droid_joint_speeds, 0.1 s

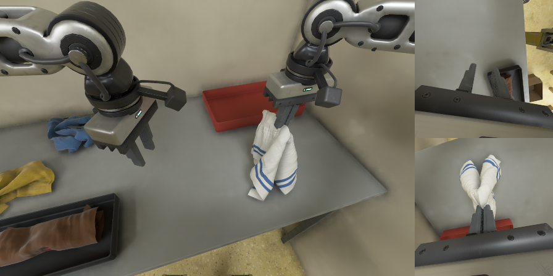R joints 105 45 -101 110 -80 87 -132, 413 -172 202, 0 0 -100, -26 97 0, 2. L joints 102 43 -94 127 -81 88 -22, 330 127 202, 0 0 -100, -96 26 -1, 31. Torso joints 416. Base. Head 0 49. Camera 118 0 486, 66 0 -75, 0 -100 0

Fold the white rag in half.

[-0.16, -0.24, -0.04, -0.24, -0.11, -0.12, 0.00, 1.00, 0.00, 0.01, 0.00, -0.01, 0.00, 0.00, -0.02, 0.72, 0.000, 0.000, 0.000, 0.00, 0.00, 0.00]
